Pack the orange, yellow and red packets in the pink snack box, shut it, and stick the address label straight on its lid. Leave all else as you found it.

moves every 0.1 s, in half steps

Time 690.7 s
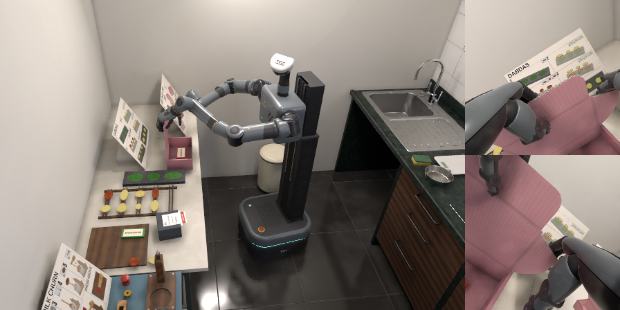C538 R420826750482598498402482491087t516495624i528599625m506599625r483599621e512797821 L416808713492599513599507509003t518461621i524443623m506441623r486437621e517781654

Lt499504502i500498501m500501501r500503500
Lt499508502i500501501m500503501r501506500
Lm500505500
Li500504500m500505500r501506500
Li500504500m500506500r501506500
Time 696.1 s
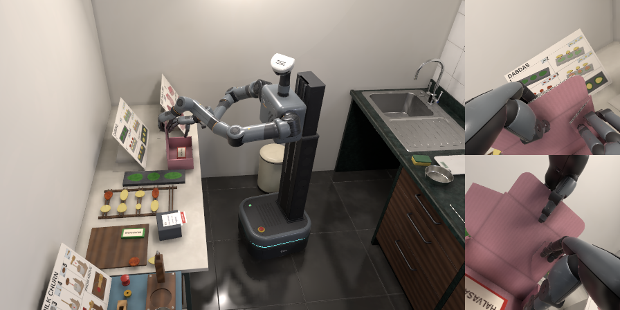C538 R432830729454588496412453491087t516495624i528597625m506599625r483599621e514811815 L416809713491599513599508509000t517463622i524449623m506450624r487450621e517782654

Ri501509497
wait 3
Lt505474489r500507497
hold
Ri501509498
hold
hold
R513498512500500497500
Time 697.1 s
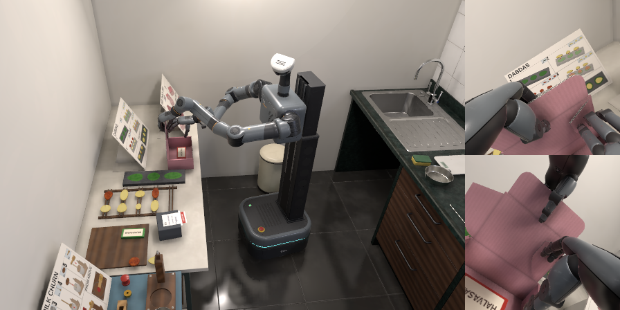C538 R432830729454589496412454491088t516495624i528600625m506599625r483599621e514811815 L416809713491599513599508509000t517463622i524449623m506450624r487450621e517782654

R534494528498500493500
R535494548499500486500i500503499
R526488561500502479500i500500499
R509470562502502477500i500498500e514438545
R494454554502500480500i499495502
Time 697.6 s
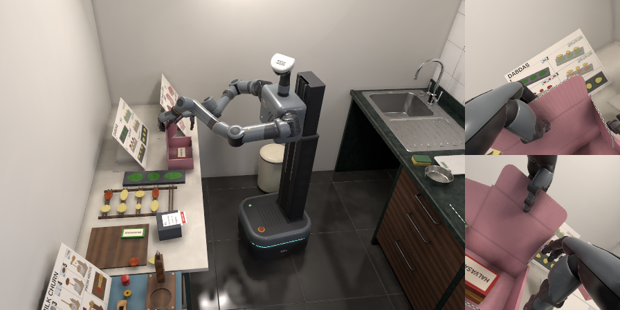C538 R439825743468595496406467492090t516495624i529605623m506599625r483599621e521801826 L417809713491599513599508509000t517463622i524449623m506450624r487450621e517782654

R488452540502500486500i499494502
R490462526501500490500
R492478515
R495494503501500499500
R496502499
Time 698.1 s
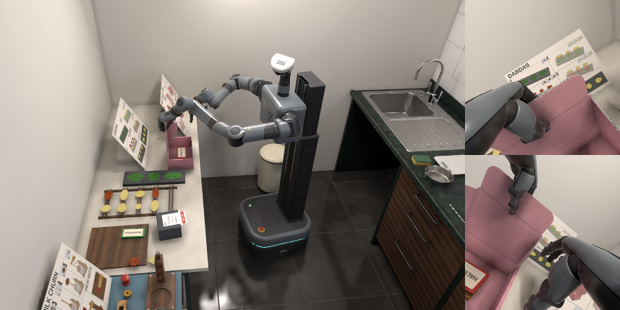C538 R438818748473596497404473491087t516495624i528599625m506599625r483599621e521793829 L417809713491599513599508509000t517463622i524449623m506450624r487450621e517782654

hold
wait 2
R494504500
R493504502
R493504502
hold
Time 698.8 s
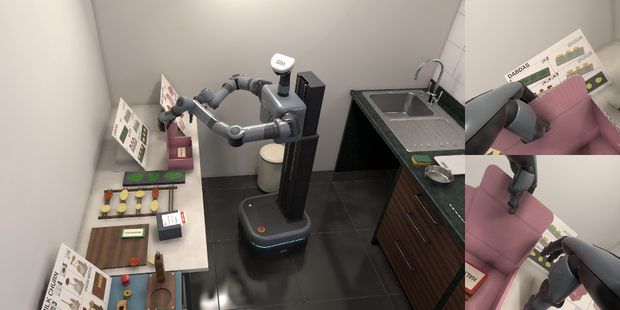C538 R438818748473596497404473491087t516495624i528599625m506599625r483599621e521793829 L417809713491599513599508509000t517463622i524449623m506450624r487450621e517782654

hold
R497486500500500497500t500501500i500498500m500499500r500499500 L499506501t503478490i499511495m500507496
R497466500498500496500t500506500i499492500m500493500r501494500 L499494501t501490497i500505498m500503499r500503499
R496444502497498495500t500511500i499488500m500488500r501489500 L499494501t500501500i500499500m500499500r500499500
R499428501495498493500t500510500i499488500m500488500r501489500 L500494500
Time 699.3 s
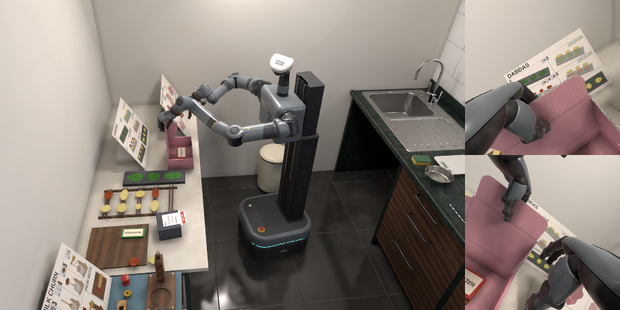C538 R437810748477597495403476491070t517503624i527589625m506590625r483591621e519791829 L416808713492599513599507509000t517465623i524448623m506448624r487449622e517781654

R498420496495498493500t500510500i499488500m500488500r501489500 Lt500501500i500499500m500498500r500498500
R494424489495498493500t500510500i499488500m500488500r501489500 L503496497t500501500i500498500m500498500r500498500
R483434480497498492500t500509500i499489500m500488500r501489500 L502498483499498501500t500504500i500495500m500495500r500495500e502496483
R471446469497498492500t500509500i500495500m500495500r500495500 L504500466t500510500i501487500m500486500r499486500
R459454455495498493500t500499500i500499500r500495499 L508500443497498500500t500515500i502483501m500483500r498483500
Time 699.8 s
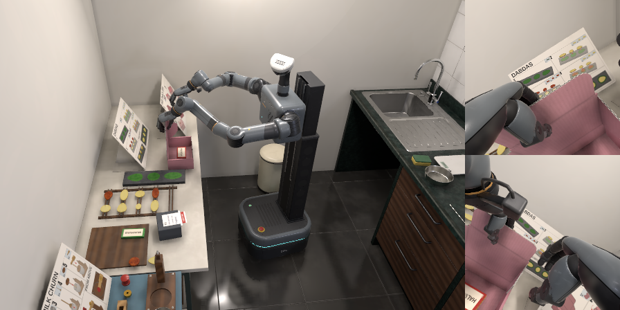C538 R433793744483598492402482490042t517515624i526574625m506575625r485577621e510785823 L417807710491599513599508510011t517469623i525442623m506442624r487443621e517781651

R453462444497498495500t500504499i500496499m500497499 L511500424494496500500t500518500i502480501m500482500r498482500
R453470439497498495500t500503500i500499500m500498500r500497500 L511498416494496500500t500519500i502481501m500483500r498482500
R457476434495498493500t500505500 L511498416494496500500t500519500i502482500m500481500r498480500
R462484431495498493500t500505499i500498500m500498500 L514500419493496502500t500518500i502482500m500480500r498483500e522502442
R468492428497498495500t500502500i500501500m500500499 L516502423492496503500t500515500i501485500m500483500r498483499
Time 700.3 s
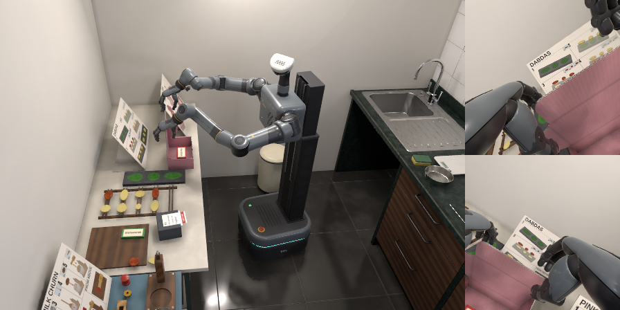C538 R422785727491599488401489488036t517520624i526573625m506573625r485573621e494783804 L420807688489599507599510513070t517498623i527411625m506411625r484412622e523783635

R476502425497498495500i500501500m500501500 L517508427490498505500t500508500
R483508426496498496500t500499500i500501500m500501500 L516516434489500506500
R488508441496498496500 L513516450489500506500i500499500
R491506459497500497500 L511512467493500505500
R495502482 L508506485496500502500
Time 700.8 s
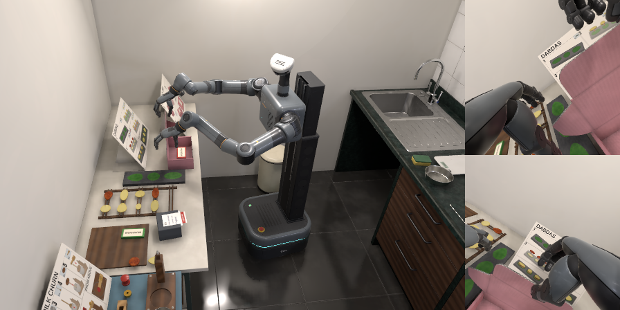C538 R417786709496599486401494487036t517521623i526573625m506573624r485573621e488782788 L424810671483599498598517513088t517506623i528402625m506401624r483401621e530787624

R498502496
R501500501 L500500503
hold
L500500500
hold
R503500500
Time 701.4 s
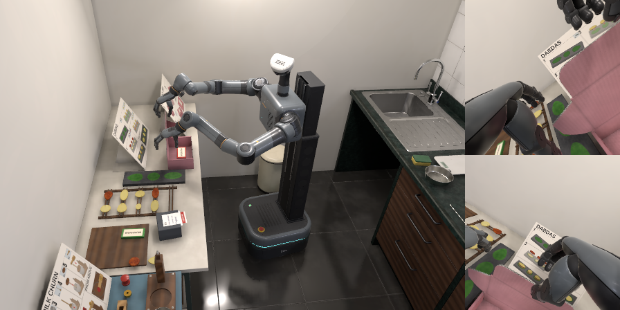C538 R417786709495599485401494487036t517521623i526573625m506573624r485573621e487782788 L424810671484599498598516513088t517506623i528402625m506401624r483401621e530787624

R504498498 L500500497
hold
hold
hold
hold
R502514504t500504500i500497500m500497500r500496500 L504500504
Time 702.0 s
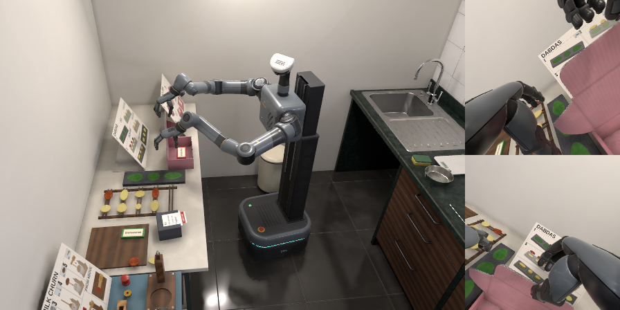C538 R418786708495599485401494487036t517521623i526573625m506573624r485573621e487782788 L424810671484599498598516513088t517506623i528402625m506401624r483401621e530787624

R503530505t500509500i499491500m500491500r501490500 L510504507
R503548505t500501500i500499500m500500501r500495500e510520519 L515522508
R503560503499500501500t501506499i500497499m500499499r500496500e511524521 L516540506
R501570501t500502500i500496500m500496500r500496500 L514554505500498503500e514522491
R501570501i500496500m500495500 L514560505
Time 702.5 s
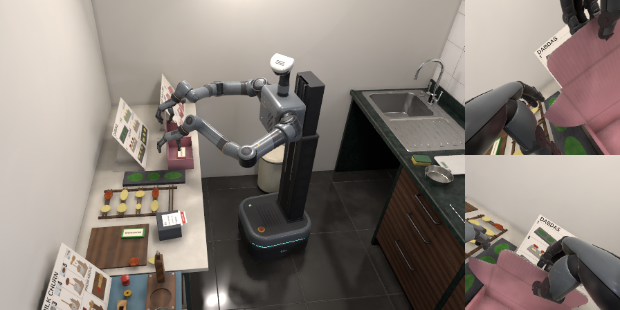C538 R418798709495599485401493487025t517527623i525568624m506569624r486566621e490788792 L427816672483599498598517513088t517506623i528402625m506401624r483401621e532791622

R501554501t500502500i500497500m500496500 L513552504
R500538500t500503500i500497500m500496500 L510536504
R500518500i500498500m500499500 L504516504
Rt501508498i500495499m500497499 L501504501
Rt500499500i500501500m500499500
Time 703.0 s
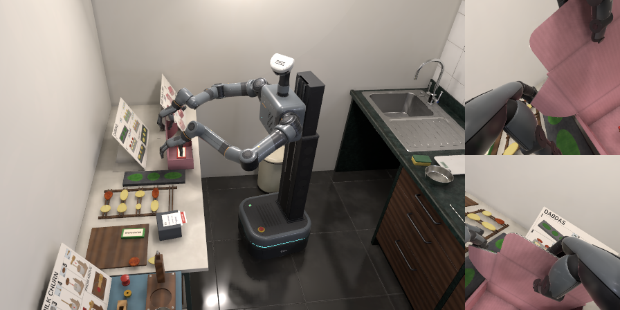C538 R418808709495599485401493487014t517532623i525562624m506563624r486562621e492792794 L429826673482598498597518514088t517506623i528402625m506401624r483401621e534795622

Rt500503499i500498499m500498499
R500500500t499497502i500501501m500500501
Rt500501500i500499500m500499500
Rt500499501i500501501r500497500
Rt500504500i500496500m500495500r501494500
hold
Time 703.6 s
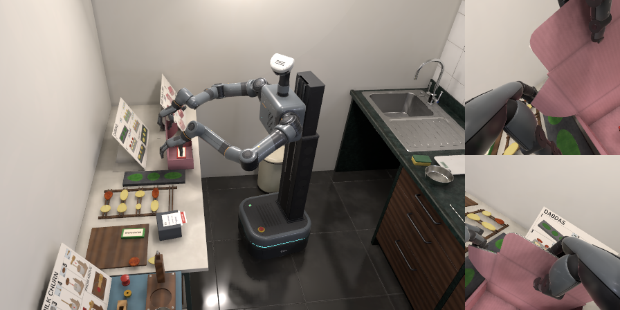C538 R418808710495599485401493487009t517534623i525560625m506559625r486558621e492792794 L429826673482598498597518514088t517506623i528402625m506401624r483401621e534795622

Rt500504500i500495500m500495500r501494500
Rt500504500i500495500m500495500r501494500
Rt500504500i500495500m500495500
Rt500501500i500495500m500496500r500499499
Rt501512496i500495498m500498498r500496498
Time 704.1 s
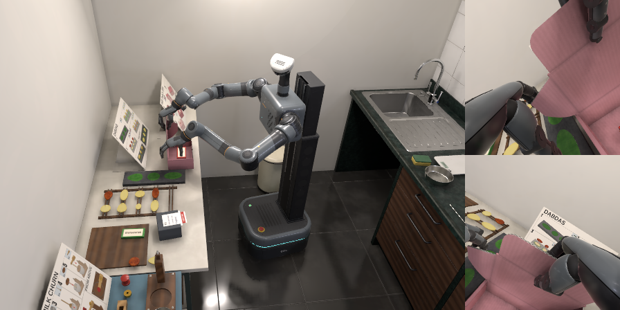C538 R418808710495599485401493487000t517536624i524553625m506553625r487554621e492792794 L429826673482598498597518514088t517506623i528402625m506401624r483401621e534795622

Rt503523490i499489494m500495496r500495498
Rt504531484i499485492m500493495r500495498
Rt504529486m500492496
Rt504529486m500491496r500494497
Ri499484493
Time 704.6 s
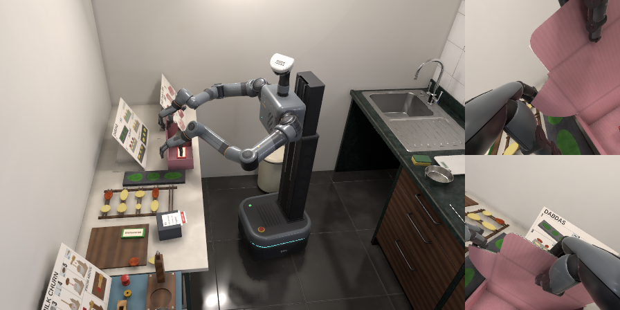C538 R418809710495599485401493487000t516539623i524553624m506553624r487553621e492792794 L429826673482598498597518514088t517506623i528402625m506401624r483401621e534795622

hold
Rt505529486r500495498
hold
R501500499 L503500500
R501510499 L516500501
R501520499 L530498500
R503520500 L543500506
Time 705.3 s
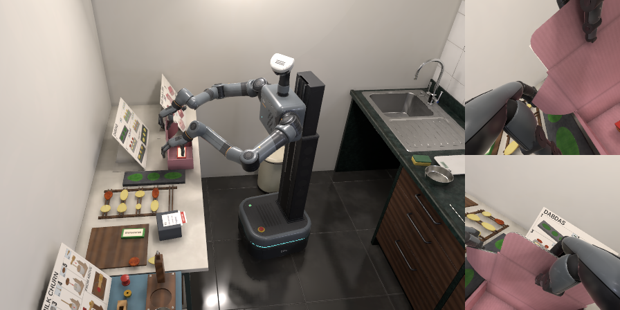C538 R418809710494599484401492487000t516539623i524553624m506553624r487553621e492793794 L432826673482598498597518514088t517506623i528401625m506401624r483401621e536795620

L550504513
R497520500 L549506523499502504500
L546508533498502509500
L535510545498500514500e509520502
L521512554498500517500i500503501e499518513
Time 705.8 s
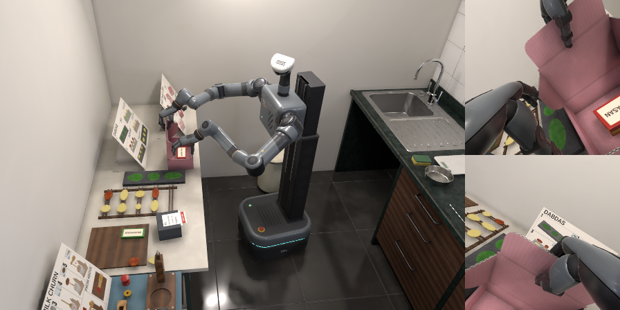C538 R419809710494599484401492487000t516539623i524552624m506553624r487553621e492793794 L445827681475597497596525514088t517506623i528400624m506401624r483401621e541800617

L505514558497502519500
L489514554497502519500
L476514548497500519500
L467512543497500519500
L461508532498502514500
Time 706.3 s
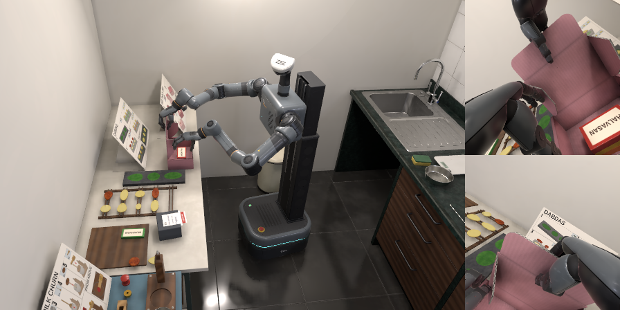C538 R418809710494599484401492487000t516539623i524552624m506553624r487553621e492793794 L442829694458591494590542513087t517506623i528403625m506401624r483401621e537806626

L461506519500502508500i500499500
L469504510500500506500e487494515
L479504505i500497499
L487502502
Li500496499
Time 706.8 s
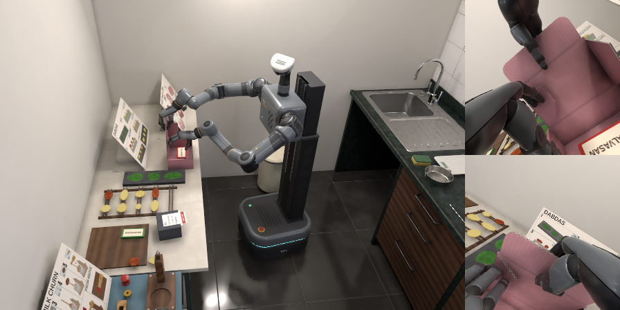C538 R418809710494599484401492487000t517539623i524552624m506553624r487553621e492793794 L435830698454588493587547512086t517506623i528404625m506401624r483401621e534805630

Li500496499
Li500495499
L496502499
Li500495499
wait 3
Li501495499
hold
Li501494499
hold
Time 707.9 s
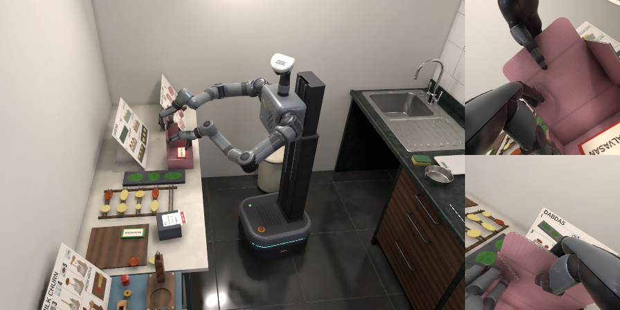C538 R418809710494599484401492487000t517539623i524553624m506553624r487553621e492793794 L435830698454588494587547512087t517506623i528402625m506401624r483401621e534805630

hold
hold
Li501493497
Rt506529486i499484492r500496498
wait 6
Li501493499
hold
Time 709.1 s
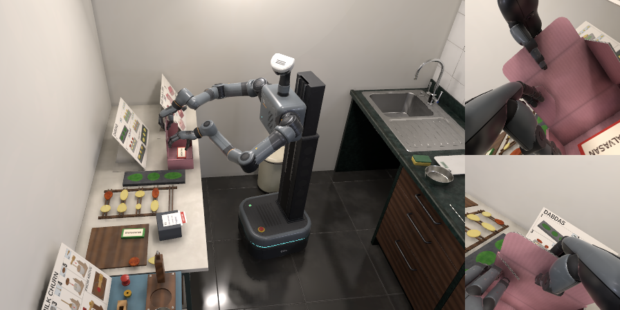C538 R418809710494599484401492487000t517540623i524553624m506553624r487553621e492793794 L435830698454588494588547512088t517506623i528402625m506401624r483401621e534805630

hold
hold
L518500492500500497500
L539496481501500493500
L545494462502500486500
L538488448503500479500i500499500
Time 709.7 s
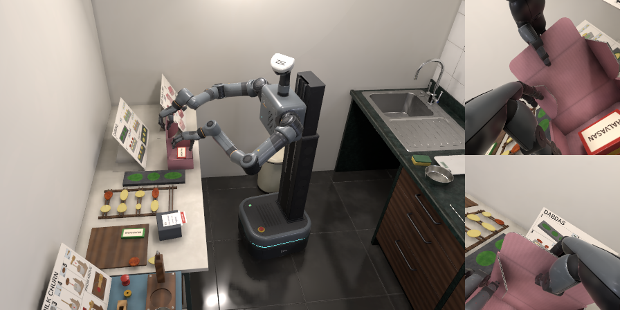C538 R418809710494599484401492487000t517539623i524553624m506553624r487553621e492793794 L442829694458591494590542512091t517506623i529395623m506401624r483401621e538805625

L524470443502500477500i500501500e516470455
L508454446502500480500i499505501e506458463
L499452459501500484500i499506501
L496460472501500490500
L495478485
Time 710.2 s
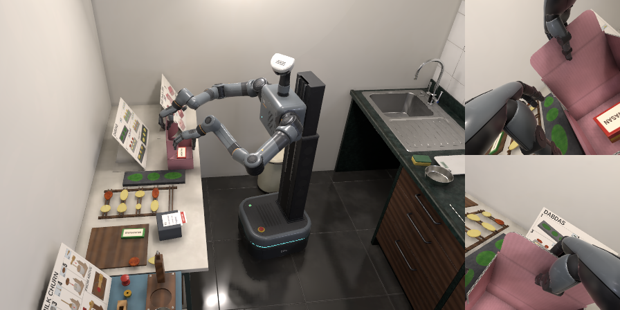C538 R418809710494599484401492487000t517539623i524553624m506553624r487553621e492793794 L446819682473596496595528513088t517506623i528401624m506401624r483401621e540797616

hold
hold
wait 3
L496504499
hold
L496504499
